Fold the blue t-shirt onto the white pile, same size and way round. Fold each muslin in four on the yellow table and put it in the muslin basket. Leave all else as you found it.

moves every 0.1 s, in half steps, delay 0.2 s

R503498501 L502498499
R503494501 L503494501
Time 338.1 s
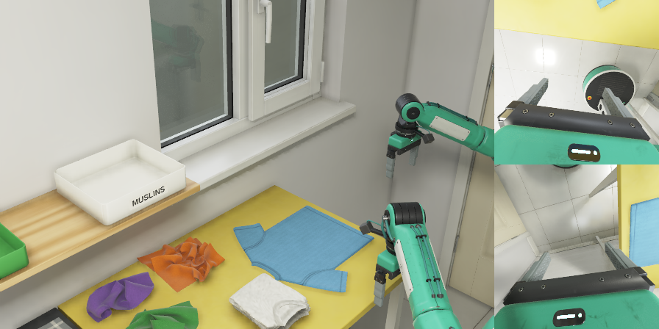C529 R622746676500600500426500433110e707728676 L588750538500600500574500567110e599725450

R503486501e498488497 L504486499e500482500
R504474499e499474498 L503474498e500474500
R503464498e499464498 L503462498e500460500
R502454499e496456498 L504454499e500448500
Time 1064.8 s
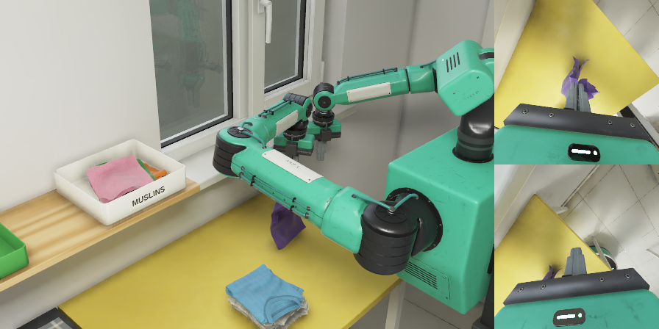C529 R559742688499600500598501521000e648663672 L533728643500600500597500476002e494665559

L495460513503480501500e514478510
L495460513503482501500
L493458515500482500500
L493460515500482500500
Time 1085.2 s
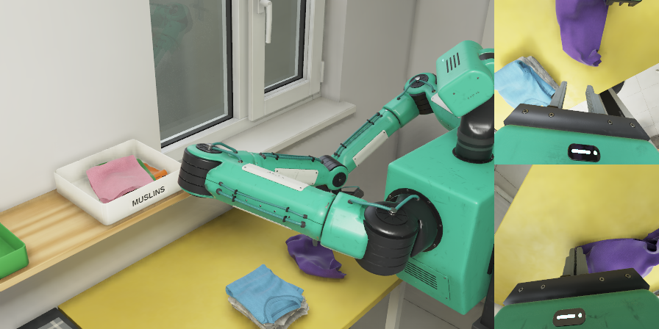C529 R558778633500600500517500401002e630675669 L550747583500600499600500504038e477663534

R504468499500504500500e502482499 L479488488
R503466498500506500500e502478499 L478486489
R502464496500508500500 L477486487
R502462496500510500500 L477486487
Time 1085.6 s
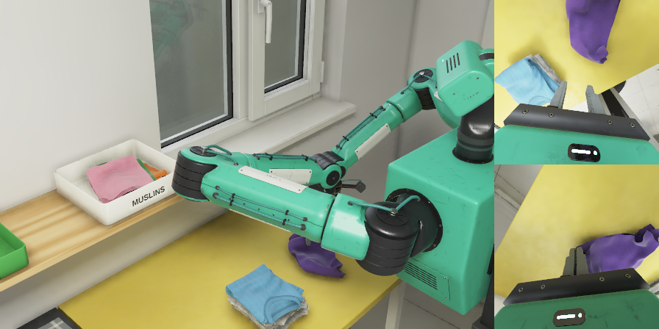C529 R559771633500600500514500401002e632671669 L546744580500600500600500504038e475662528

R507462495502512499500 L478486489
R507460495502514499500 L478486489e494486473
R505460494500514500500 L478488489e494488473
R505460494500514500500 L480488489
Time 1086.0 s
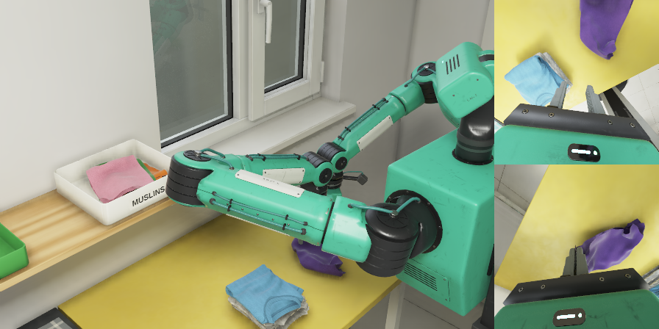C529 R560763633500600501507501400002e634666670 L540741578500600500600500504038e472660521

R504458492499514498500 L480488489
R506456491500516500500 L482488491
R508454490500516500500 L483490490
R510454490500516500500e512474499 L486490490
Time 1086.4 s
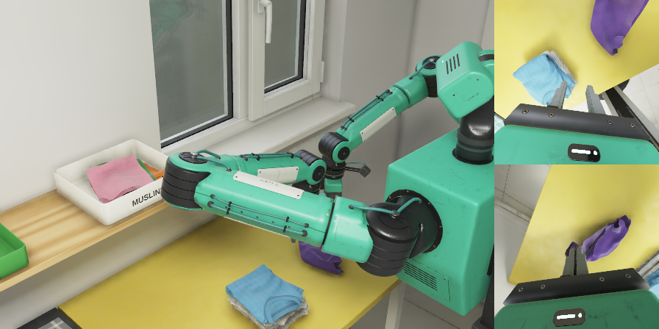C529 R560754632500600500496500400002e636662670 L535739576500600500600500504038e471658515

R510454490500516500500e508472497 L487490492
R509456489500516500500e508474497 L489492495
R509454489500516500500 L492496496
R509454489500516500500
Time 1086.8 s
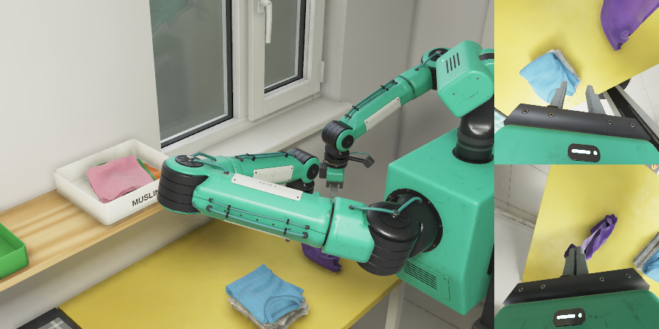C529 R562745630500600500484500401002e639656669 L531737574500600500600500504038e470657510

R509454489500516500500 L501498497
R511456488499518498500
R511454488500518500500
R511456488500518500500e510472493 L502498499
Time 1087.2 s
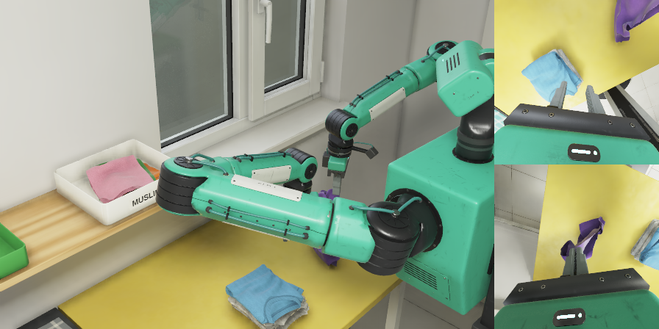C529 R564735627500600501472500404002e642651669 L530737574500600500600500504038e469657509

R513456487500520500500
R513456484500520500500
R515458483500520500500
R515460483500520500500
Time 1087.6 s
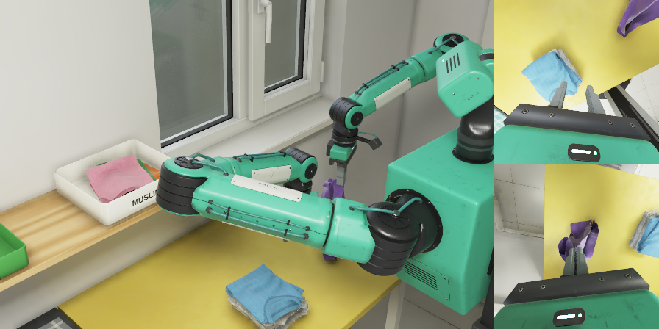C529 R566725625500600500458500409002e645645667 L530736574500600500600500504038e470657509

R515460483500518500500
R515460483499518498500
R515460483499518498500
R516462484500518500500e510474490
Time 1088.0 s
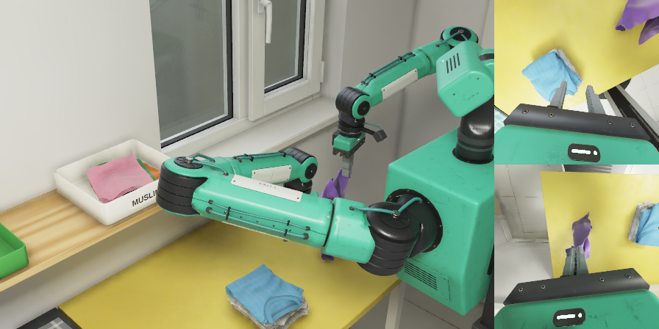C529 R569716621500600501445500416002e647640666 L530736574500600500600500504038e470657509

R516464484500518500500
R515464483500518500500
R513466484500516500500
R513468484500514500500
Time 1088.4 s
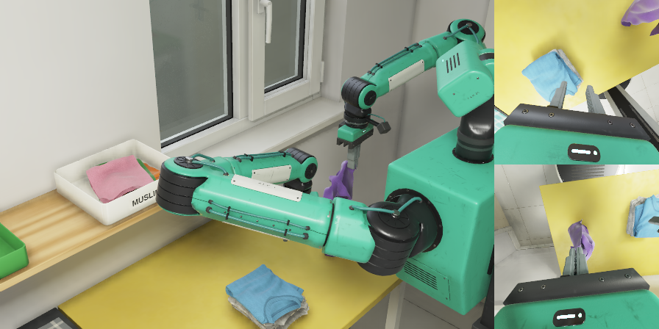C529 R572708618500600500434500425002e650634664 L530736574500600500600500504038e469657509

R514470485500514500500
R514472485500514500500
R513472487500514500500
R513472487500514500500
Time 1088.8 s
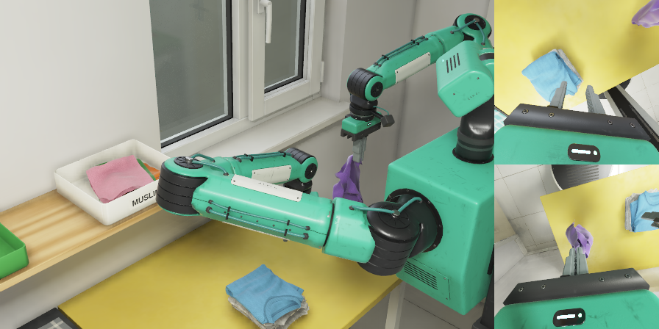C529 R575701615500600500426500433002e653630662 L530736574500600500600500504038e469657509

R511476488500514500500
R511478488500512500500
R512480489500510500500
R510482490500510500500e506484491
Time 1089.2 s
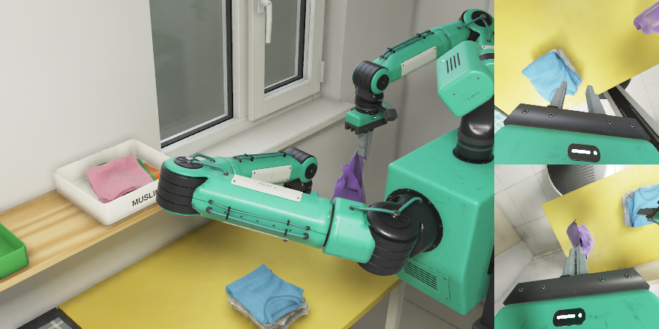C529 R577695612500600500419500441002e655627660 L530736574500600500600500504038e470657509

R509482492500508500500
R508486490500506500500
R507488493500506500500
hold
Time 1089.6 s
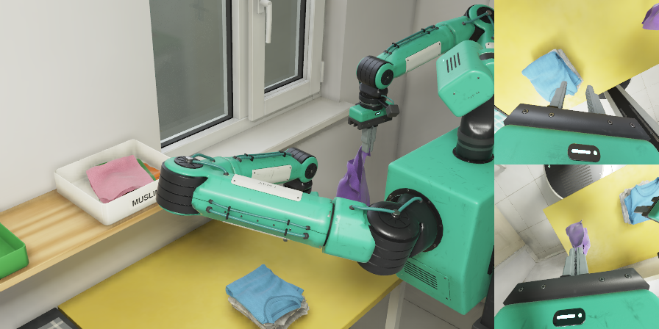C529 R579691610500600500415500447002e657623659 L530736574500600500600500504038e469657509

R502496499500502500500
hold
hold
hold
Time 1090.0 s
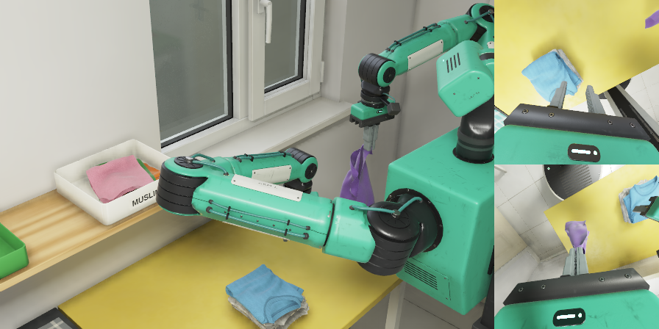C529 R579690610500600500414500450002e657622658 L530736574500600500600500504038e469657509

hold
hold
L503498501
hold
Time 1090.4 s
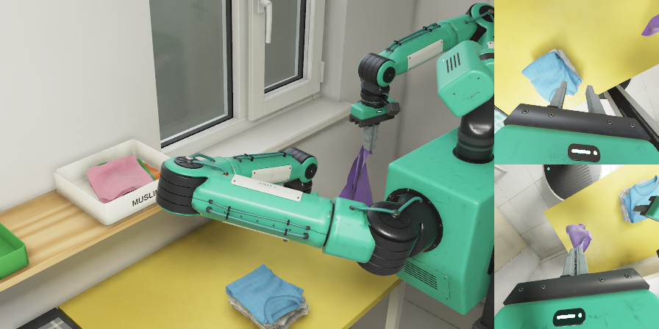C529 R579690610500600500414500450002e657622658 L530736574500600500600500504038e469657509

hold
hold
hold
hold
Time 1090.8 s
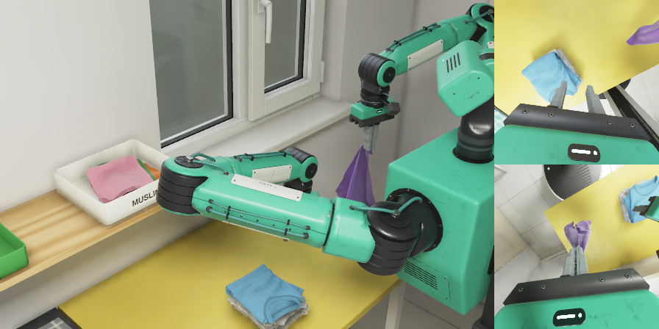C529 R579690610500600500414500450002e657622658 L530736574500600500600500504038e470657509

hold
hold
hold
hold
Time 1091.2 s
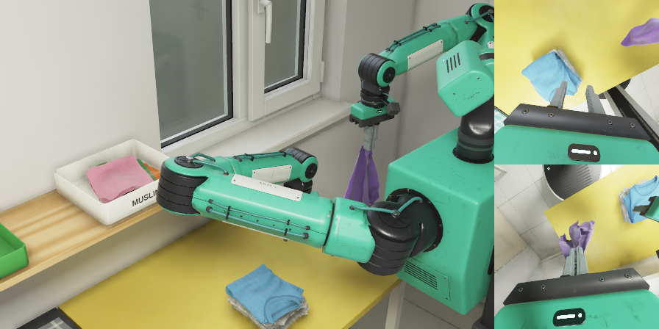C529 R579690610500600500414500450002e657622658 L530736574500600500600500504038e470657509

hold
hold
hold
hold
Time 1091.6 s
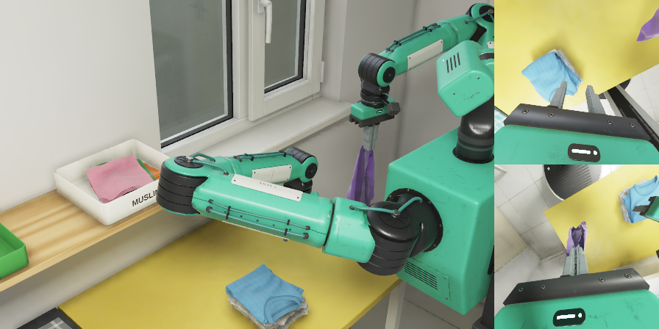C529 R579690610500600500414500450002e657622658 L530736574500600500600500504038e470657509

hold
hold
hold
hold
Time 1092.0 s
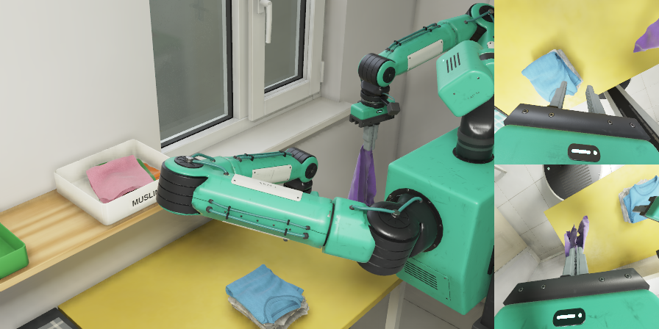C529 R579690610500600500414500450002e657622658 L530736574500600500600500504038e470657509

hold
hold
hold
hold
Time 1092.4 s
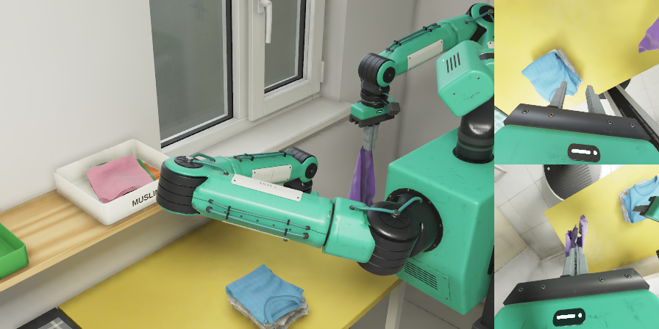C529 R579690610500600500414500450002e657622658 L530736574500600500600500504038e470657509

hold
hold
hold
hold
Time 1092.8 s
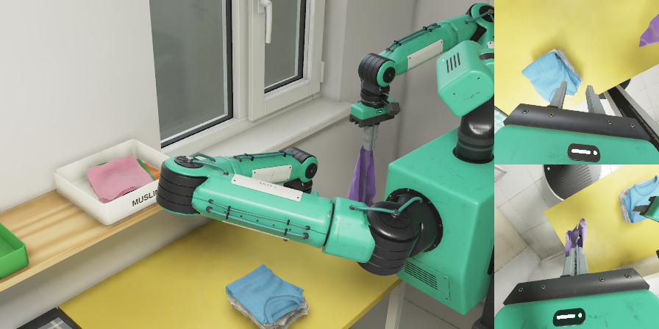C529 R579690610500600500414500450002e657622658 L530736574500600500600500504038e470657509

hold
hold
hold
hold
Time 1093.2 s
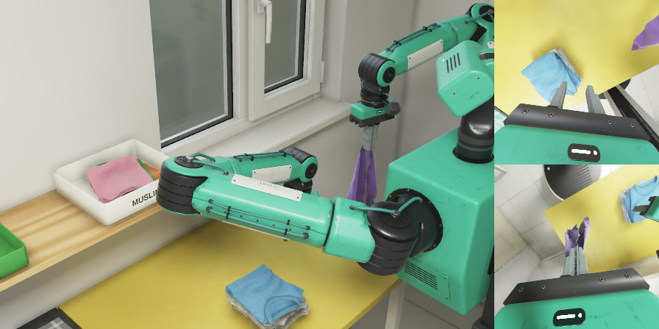C529 R579690610500600500414500450002e657622658 L530736574500600500600500504038e470657509

hold
hold
hold
hold
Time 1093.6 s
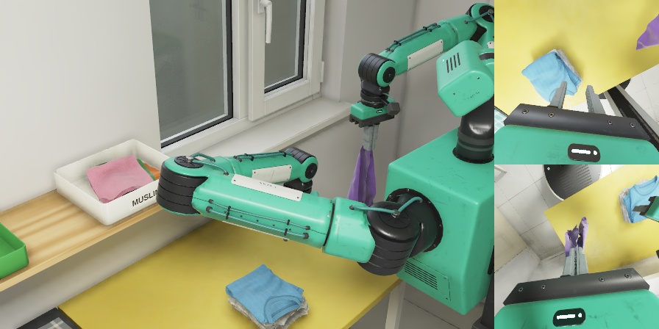C529 R579690610500600500414500450002e657622658 L530736574500600500600500504038e470657509

hold
hold
hold
hold
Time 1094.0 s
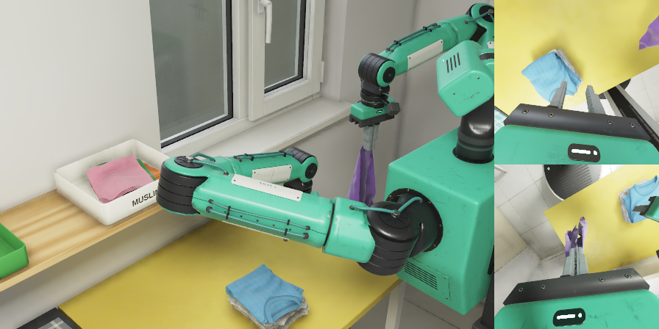C529 R579690610500600500414500450002e657622658 L530736574500600500600500504038e470657509

hold
hold
hold
hold
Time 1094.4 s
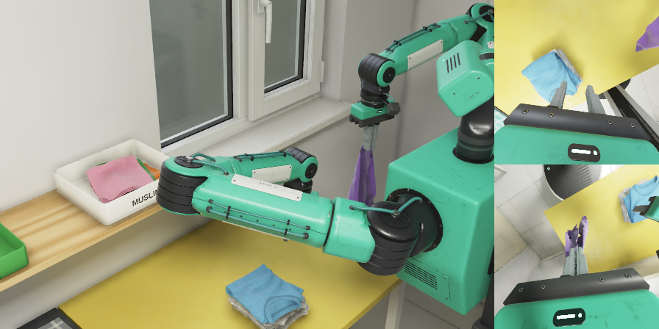C529 R579690610500600500414500450002e657622658 L530736574500600500600500504038e470657509

hold
hold
hold
hold
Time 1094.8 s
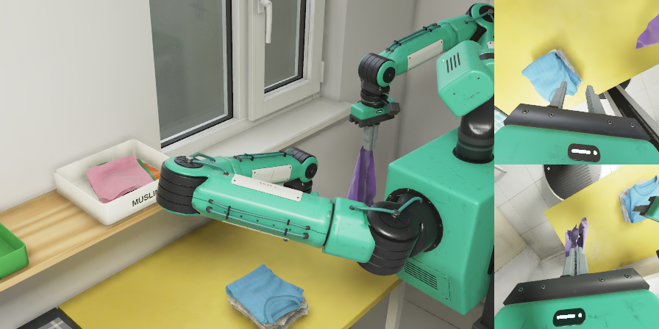C529 R579690610500600500414500450002e657622658 L530736574500600500600500504038e470657509

hold
hold
hold
hold
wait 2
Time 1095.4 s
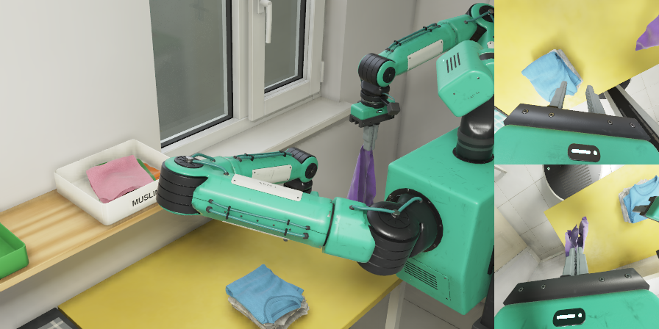C529 R579690610500600500414500450002e657622658 L530736574500600500600500504038e470657509

hold
hold
hold
hold
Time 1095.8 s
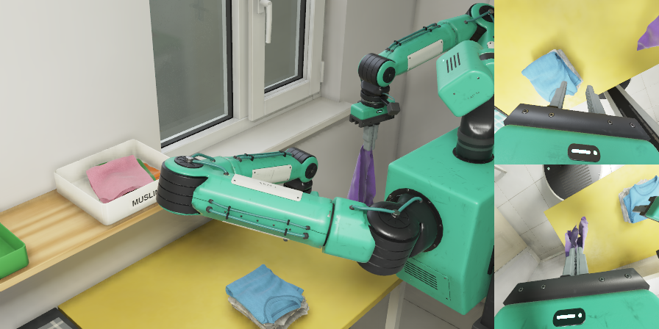C529 R579690610500600500414500450002e657622658 L530736574500600500600500504038e470657509

hold
hold
hold
hold
hold
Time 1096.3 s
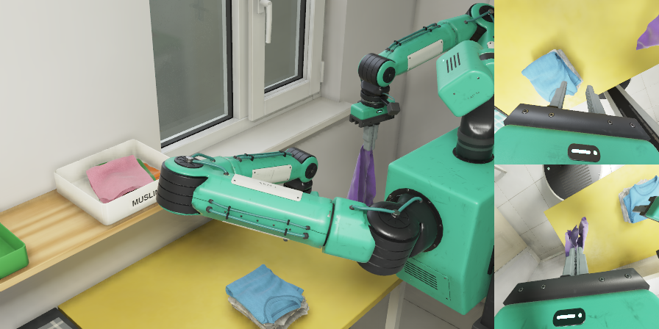C529 R579690610500600500414500450002e657622658 L530736574500600500600500504038e470657509

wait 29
R502510499
R502522499
R500526500
R498528501
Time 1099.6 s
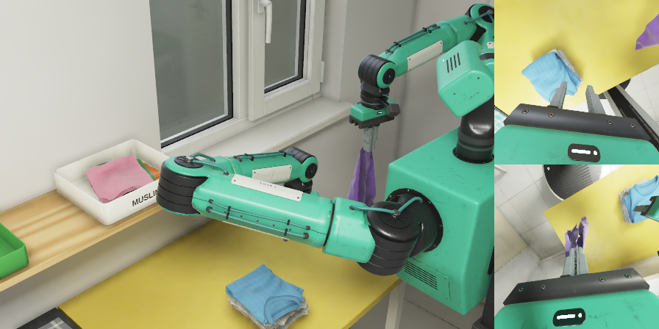C529 R579692609500600500414500450002e657623658 L530736574500600500600500504038e470657509

R498530504
R498532504
R498534504
R498536504
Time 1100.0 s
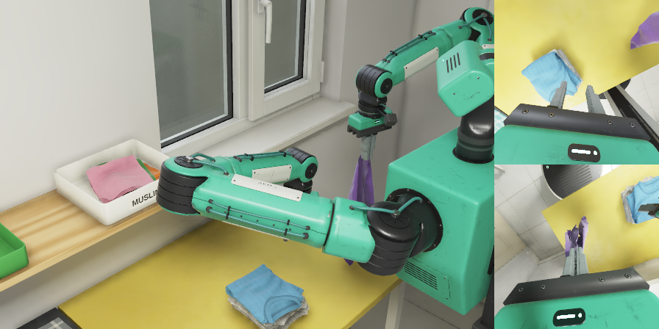C529 R579698610500600500414500450002e655626660 L530736574500600500600500504038e470657509

R496538508e487516506
R492538510497500499500e488518508
R491538511496500498500
R491538516
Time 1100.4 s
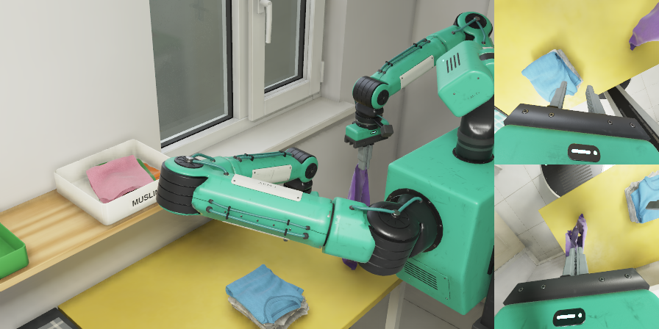C529 R577707612501600500414501450002e653629662 L530736574500600500600500504038e470657509

R490540517497500499500
R486540519496500498500
R488542521496502498500
R487542523497500499500
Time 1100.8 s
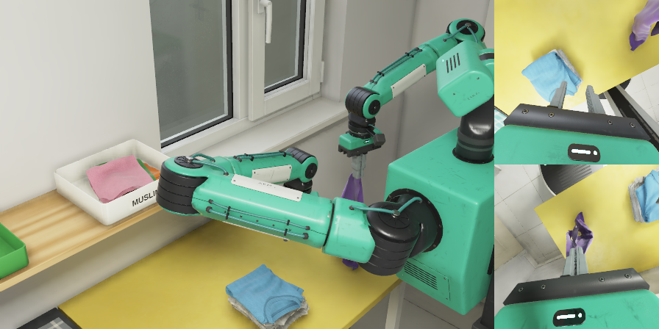C529 R575716616502600497414500449002e650634664 L530736574500600500600500504038e470657509

R485542525497500499500e486526507
R484542526496500498500
R483542524496500498500
R483542524
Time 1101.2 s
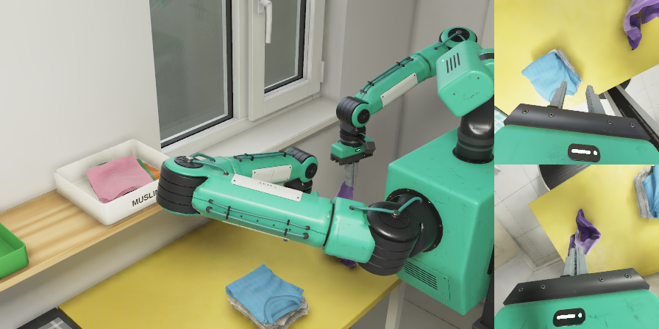C529 R571726621504600494414500450002e647641666 L530736574500600500600500504038e470657509

R484542526499500498500
R484542526497500499500
R484542526497500499500
R484542526496500498500e483526504
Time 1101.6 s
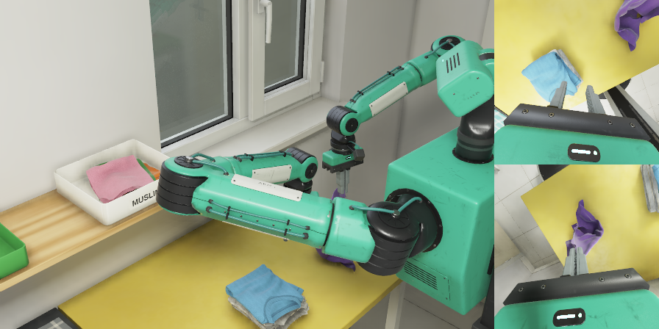C529 R567736627506599492414501449002e644647668 L530736574500600500600500504038e470657509

R483542529
R482540530499502498500
R482542530497502499500
R482540530497500499500
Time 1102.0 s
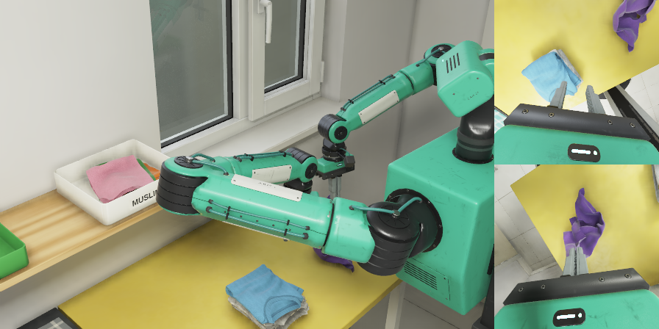C529 R563745634507599489414501449002e640653669 L530736574500600500600500504038e470657509

R482538530499500498500
R482536530499500498500
R482534530497500499500e476524497
R482534530497500499500e476526497
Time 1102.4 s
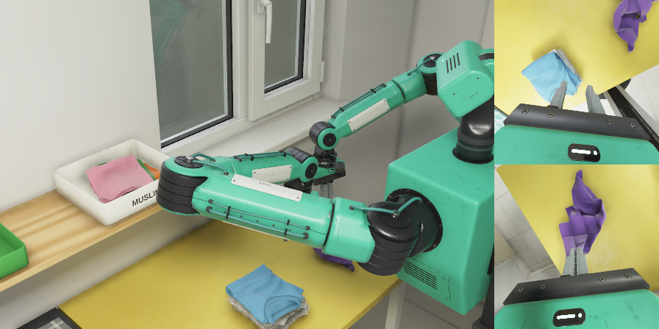C529 R559755641509599487414501450002e637661669 L530736574500600500600500504038e470657509

R482532530e479530498
R482530530500500500500e478526496
R482530527
R482528527499500498500
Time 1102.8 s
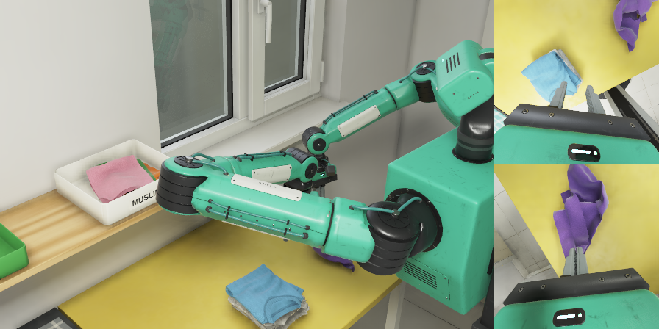C529 R555762648510598485414501450002e632666669 L530736574500600500600500504038e470657509

R483526529
R483524529
R483522529
R484522526498502501500
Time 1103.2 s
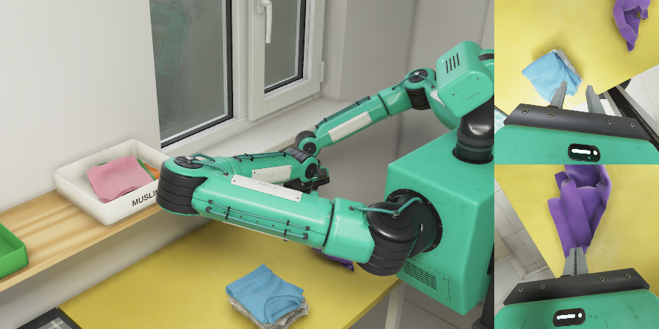C529 R550769654511598484414501449002e628672668 L530736574500600500600500504038e470657509

R485520525
R485518525500500500500
R486516522
R486516519500500500500
